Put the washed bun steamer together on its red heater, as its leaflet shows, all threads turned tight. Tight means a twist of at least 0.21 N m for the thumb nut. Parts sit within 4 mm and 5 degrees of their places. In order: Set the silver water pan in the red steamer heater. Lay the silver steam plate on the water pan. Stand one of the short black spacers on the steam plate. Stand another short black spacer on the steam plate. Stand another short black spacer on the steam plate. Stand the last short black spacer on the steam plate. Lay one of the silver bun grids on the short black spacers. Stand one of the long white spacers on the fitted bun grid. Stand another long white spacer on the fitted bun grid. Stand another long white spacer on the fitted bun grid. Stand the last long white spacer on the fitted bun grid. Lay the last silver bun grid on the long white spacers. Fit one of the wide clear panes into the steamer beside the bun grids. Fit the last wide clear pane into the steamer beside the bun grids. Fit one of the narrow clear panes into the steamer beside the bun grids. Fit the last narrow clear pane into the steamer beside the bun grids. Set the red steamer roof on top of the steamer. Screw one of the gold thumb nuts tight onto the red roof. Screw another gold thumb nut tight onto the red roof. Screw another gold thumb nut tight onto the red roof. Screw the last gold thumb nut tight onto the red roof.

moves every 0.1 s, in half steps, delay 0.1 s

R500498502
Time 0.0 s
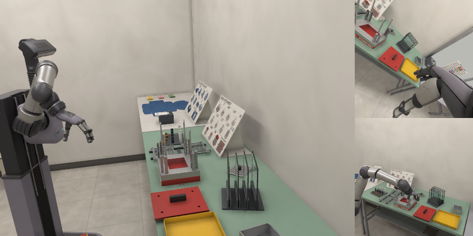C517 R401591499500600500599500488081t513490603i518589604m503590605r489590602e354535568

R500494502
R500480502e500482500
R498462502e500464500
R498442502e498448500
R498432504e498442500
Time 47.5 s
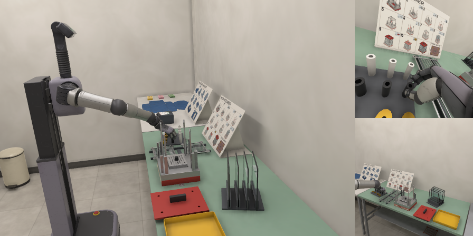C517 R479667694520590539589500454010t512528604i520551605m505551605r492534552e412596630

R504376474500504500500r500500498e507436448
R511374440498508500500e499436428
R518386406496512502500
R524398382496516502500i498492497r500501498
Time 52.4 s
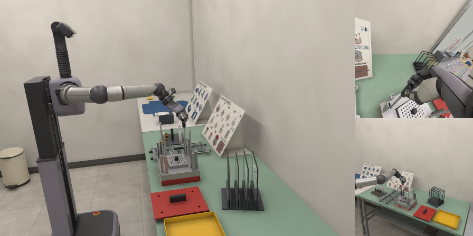C517 R499618613525594522566500425011t512528604i520551605m505551605r492537547e401572593

R496610502
R498612502
R498610502498500502500
R498606502
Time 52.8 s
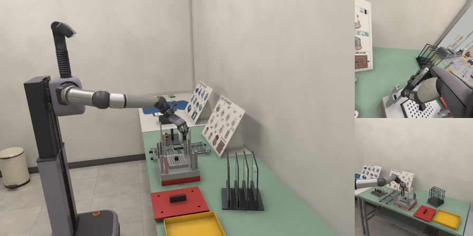C517 R499636613525594522566500425011t512527604i519551605m505551605r492537547e403579595

R498590502
R496572502
R496554502t501511497i499493498m500495498
R496540502e502526510
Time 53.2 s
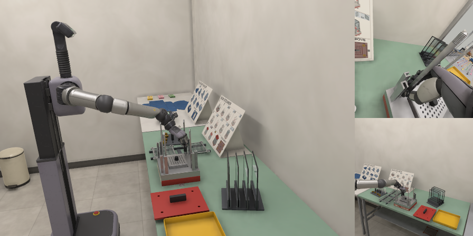C517 R499651613524595521566500425011t512527604i519551605m505551605r492537547e405584598

R498524502
R498512502
hold
Rt502512497i499493498
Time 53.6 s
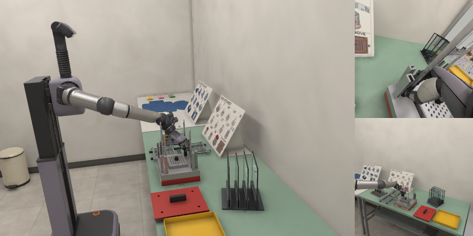C517 R499655613524595521566500425011t511527604i520551605m505551605r492537547e405586599

Rt502514495i499492497m500493497
Rt502515495i499491497
hold
hold
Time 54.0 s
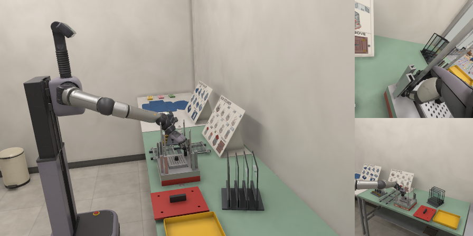C517 R498655613524595521566500425010t512528604i520550605m506551605r492537547e405586599

Rt501508498i499496499m499496499
R498498502t500499500i499500500m499500500
Rt500498500i500502500m500502500
R498494502t500497500i500503500m501503500
R498470502t500497500i500504500m501504500
R498436502t500493500i500508500m500509500r500499502
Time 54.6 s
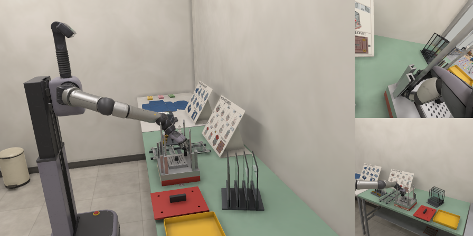C517 R498654613524595521566500425016t511525604i520554605m506554605r492537547e405586599

R498392500t501490500i500510500m500511500r500499504
R498360500t501491500r500499504
R498338502i500505500r500499505e484438472
R498330502502498500500m499502500r500499504e484444476
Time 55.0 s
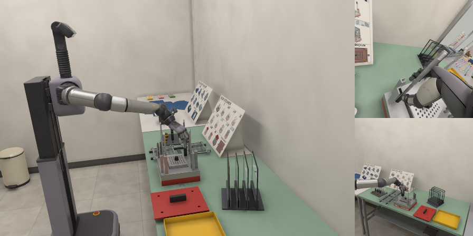C517 R499635613524595521566500424036t512515604i520563605m506564605r492535551e403577595

R496326502502496500500r500499504
R496328508
R490340530502492498500
R485366562502490498500
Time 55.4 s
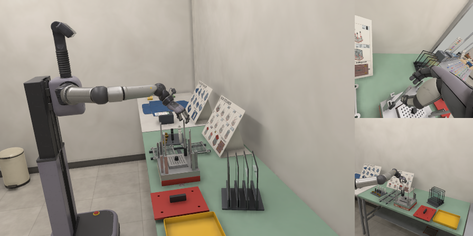C517 R499611614524594522567500425038t512514604i520564605m505565606r492534555e401570593

R478428598502486496500e506474514
R472492624502486496500e514498520
R470548639504484496500
R470578641504484498500
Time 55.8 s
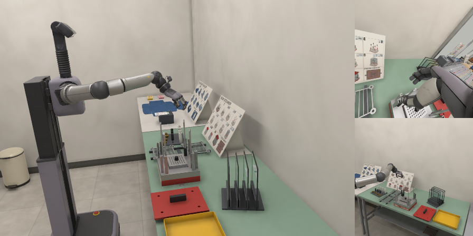C517 R495601629524594525572500430038t512514604i520564605m505565606r492534555e402565595

R468590643504484498500
R468594641506486498500e531534545
R468596641506486496500e531538551
R468596641506486496500e533544561
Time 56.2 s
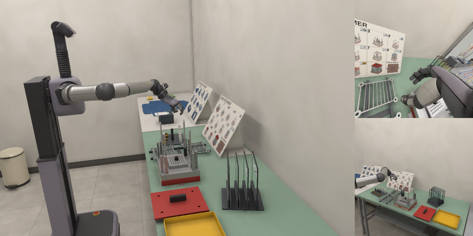C517 R490617654523593530578501437038t512514604i520564605m505565606r492534555e407570602

R468596641504484496500
R468596641504484496500
R470596641504484496500
R468596641504486496500e522554592
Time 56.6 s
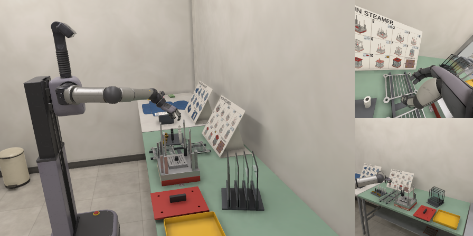C517 R486632676522591534583500444038t512514604i520564605m505565606r492534555e412577614

R468594641504486498500
R468594639504486498500
R472592624504486496500
R476590604504488496500
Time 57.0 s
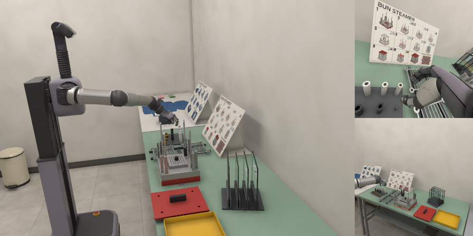C517 R481648698521590537587500451038t512514604i520564605m505565606r492534555e414586631

R483582570
R489572540
R494548516
R496526506
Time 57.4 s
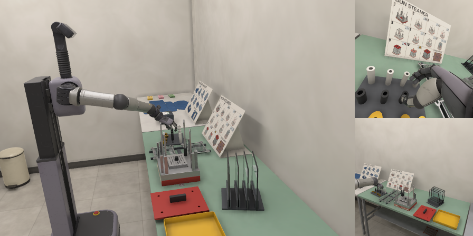C517 R479660707520590539589500454038t512514604i520564605m505565606r492534555e413593640

hold
hold
hold
hold
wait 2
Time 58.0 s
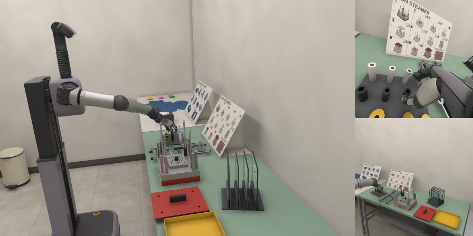C517 R479661707521590539589500454038t512514604i520564605m505565606r492534555e413593641

hold
R500498498
hold
hold
R498498500
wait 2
R496522500500498500500t500508500i500492500m500491500e494520504
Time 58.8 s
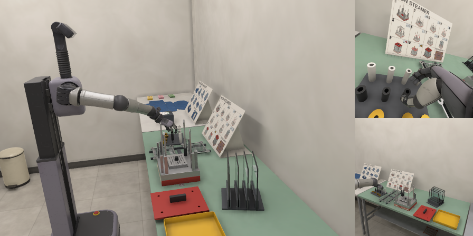C517 R479661707521590539589500454038t512514604i520564605m505565606r492534555e413593641

R496544500t500512500i500488500m500488500
R494546500t500512500i500488500m500487500
Rt500510500i500491500m500494499
Rt500503500m500494499
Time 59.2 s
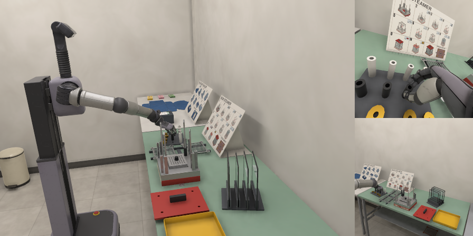C517 R479667707520590539589500454014t512526604i520552606m505552606r492534555e411597642

Rt500499500i499499500m500499500
Rt501505498i499497499m500496499
Rt502512496i498494498m500494498r500500498
Rt502516495i499492497m500492497
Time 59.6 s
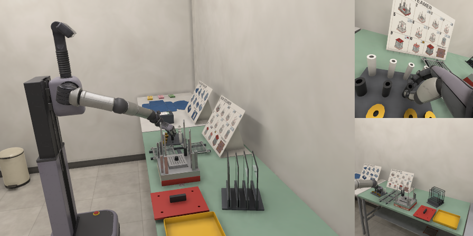C517 R479667706520590539589500454011t513527604i520551606m505551605r492534555e411597642

R498494500m500493497r500500498
R498470500t501515495i499491497m500492497r500500498
R500440500r500500498
R500398494500498500500m499491496r500500498
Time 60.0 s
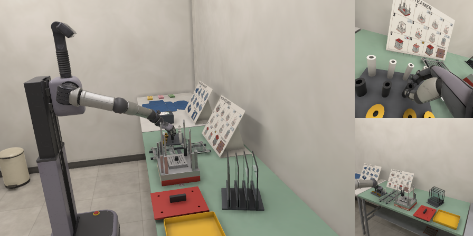C517 R479664706520590539589500454010t512528604i521550605m506551605r492534552e412595641

R498368484500494500500r500500498e517430438
R495356458498484500500
R491356432498474500500r500500498
R491360414498468500500
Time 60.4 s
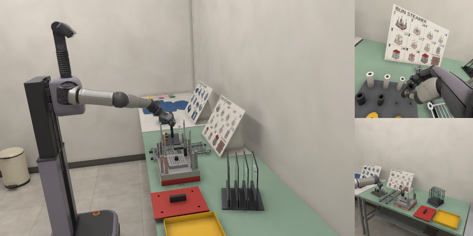C517 R479644701518590540592500460009t512528604i521549605m504550605r492534550e414584629

R488362406498466500500
R486362404498464500500r500501498e466430377
R486362404496464500500e458440387
R488366400496462500500
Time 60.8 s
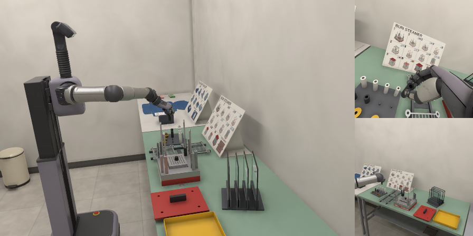C517 R477622686510591541598499478009t512528604i521549605m504550605r492535548e410572609

R488370394496460500500
R488384384498458498500
R486398372498454498500e432484407
R484422360498450498500e433506413
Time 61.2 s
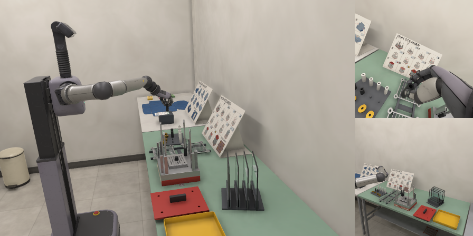C517 R475603667501591541600499500009t512528604i521549605m504550605r492535547e401565593

R484442350496448498500
R483464344496446496500
R483480340496446496500
R481492340498444496500
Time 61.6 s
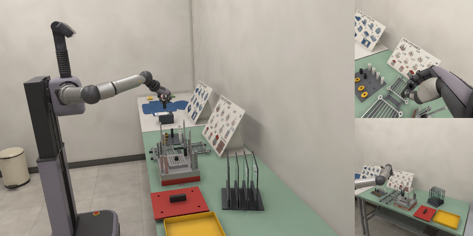C517 R473596646492592538597498524009t512528604i521549605m504550605r492535547e393567584

R481496340498444496500
R481496342498446496500e486516488
R484498354498450496500e504512502
R486510390498462496500
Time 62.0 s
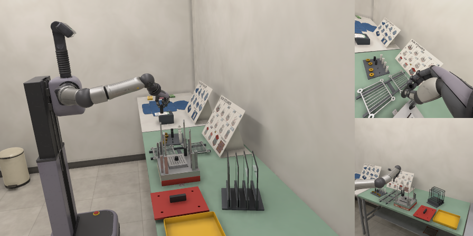C517 R471596620483593534586497551009t512528604i521549605m504550605r492535547e387570578

R491520434498474496500
R496518470498486498500
hold
R498504498
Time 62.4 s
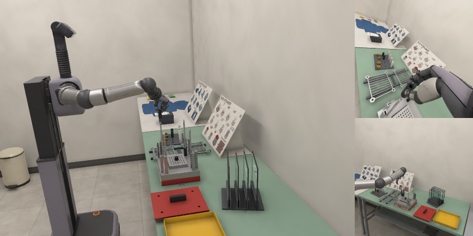C517 R469598608480593531578496563009t512528604i521549605m504550605r492535547e388571579

hold
hold
hold
R496506502
R496512504
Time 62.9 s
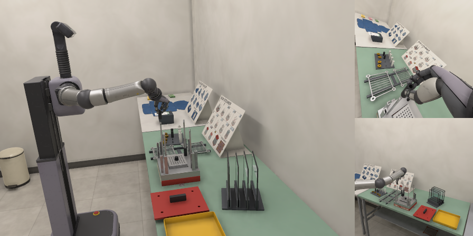C517 R469599608480593530577496563009t512528604i521549605m504550605r492535547e389571579

R496516504498502498500
R496516504
R496518502
R496518502
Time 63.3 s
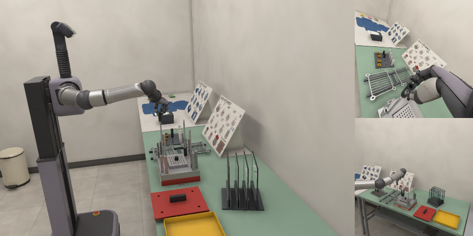C517 R469602608481594529578496563009t512528604i521549605m504550605r492535547e387572578

R498520502
R500518502
hold
R498506502
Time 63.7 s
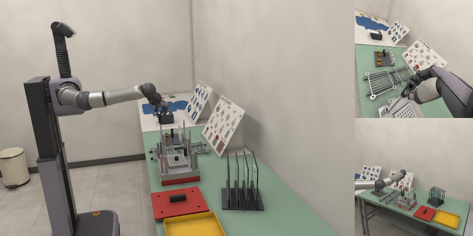C517 R469605608481594530578496563009t512528604i521549605m504550605r492535547e387573578

hold
hold
hold
R498508502496500500500
R500520504492500500500
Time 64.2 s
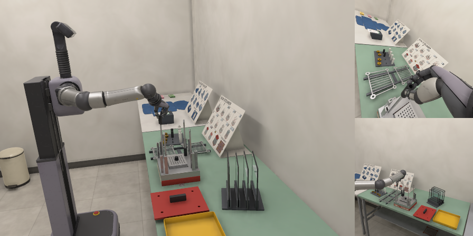C517 R469605608481594529578496563009t512528604i521549605m504550605r492535547e387573578

R500538504
R500554504494500500500
R498580502
R500592500
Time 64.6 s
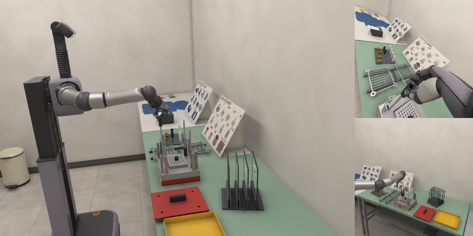C517 R469610608481595526578498563009t513528604i521549605m504550605r492535547e387574578

R498602502498500500500
R498606502
R498610502
R498610502e512542512
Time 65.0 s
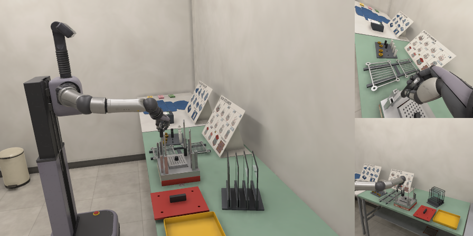C517 R469628608480595525578499563009t513528604i521549605m504550605r492535547e388579579

R498608502e510544514
R498602502498500500500
R498586502
R498570502t500515494i498493497m501492496r500501499
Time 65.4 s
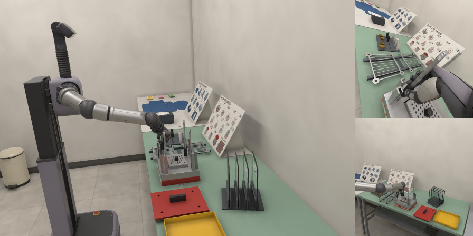C517 R469645608480595525578500563009t513528604i521549605m504550605r492535547e390586581

R498552502
R498540502
R498524502
hold
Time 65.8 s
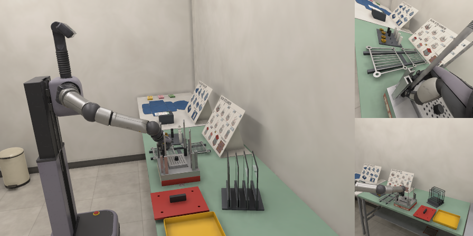C517 R469654608480595525578500563009t511528603i520549605m506551605r492536546e392589583

hold
hold
Rt502511497i498495499m499494498
R498500502t501504499i499498499m500498499
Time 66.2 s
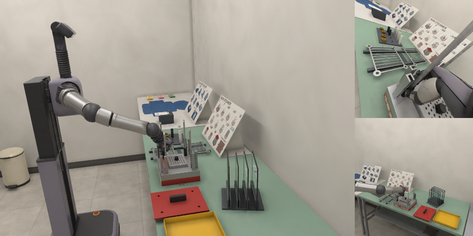C517 R469655608480595525578500563009t511528603i520549605m506550605r492536546e392589583

Rt500499500i500501500m500501500
R498494502t500498500i501502500m501502500
R498472502t500497500i500503500m500504500
R498440502t500496500i500505500m500505500
